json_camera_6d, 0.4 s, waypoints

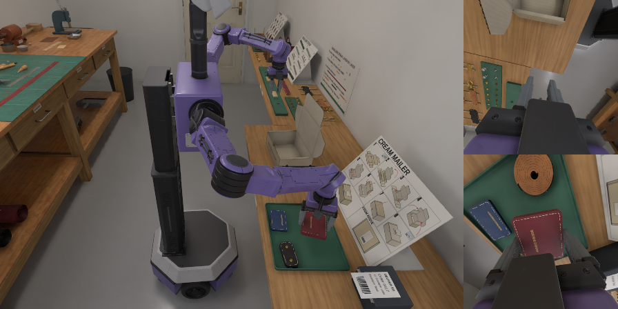R 289 240 979, -4 80 60, 96 19 -19, 84. L 224 -332 1459, -4 80 60, -99 3 -11, 31. Base. Camera 841, 5 -80 -60
{"right": {"position": [0.289, 0.240, 0.979], "rotation": [0.262, -0.567, 0.781, 0.964, 0.189, -0.186], "gripper": 0.084}, "left": {"position": [0.224, -0.332, 1.459], "rotation": [0.107, 0.598, -0.794, -0.993, 0.028, -0.112], "gripper": 0.031}, "base": [0.000, 0.000, 0.000]}

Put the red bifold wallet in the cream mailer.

{"right": {"position": [0.300, 0.136, 1.078], "rotation": [0.063, -0.595, 0.801, 0.997, 0.073, -0.023], "gripper": 0.074}, "left": {"position": [0.225, -0.333, 1.459], "rotation": [0.107, 0.598, -0.794, -0.993, 0.029, -0.112], "gripper": 0.031}, "base": [0.000, 0.000, 0.000]}
